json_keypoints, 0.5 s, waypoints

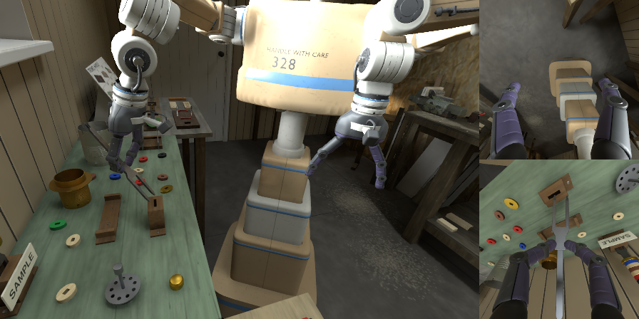R 485 -358 175, 1 -24 -97, 100 3 0, 11, tips 0 -12 145, 0 16 146. L 392 118 189, 0 0 -100, 0 -100 0, 126, tips 0 75 146, 0 -74 147. Base. Camera 875 -28 454, -86 -16 -48, -23 97 8
{"right": {"points": [484.2, -329.6, 291.5, 469.5, -358.7, 175.0, 500.6, -357.8, 175.0], "thumb": [0.0, -12.2, 145.2], "index": [0.0, 15.5, 146.1]}, "left": {"points": [392.5, 117.4, 309.2, 392.2, 44.6, 189.1, 392.2, 190.7, 189.3], "thumb": [0.0, 74.6, 146.0], "index": [0.0, -74.1, 146.5]}, "base": [0.0, 0.0, 0.000]}

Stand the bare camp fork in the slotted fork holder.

{"right": {"points": [446.6, -257.8, 278.1, 468.6, -325.7, 181.1, 486.5, -316.9, 181.0], "thumb": [0.0, 12.1, 131.0], "index": [0.0, -21.5, 124.0]}, "left": {"points": [392.4, 117.8, 309.4, 392.3, 44.8, 189.4, 392.3, 190.9, 189.4]}, "base": [-0.1, 0.0, 0.001]}
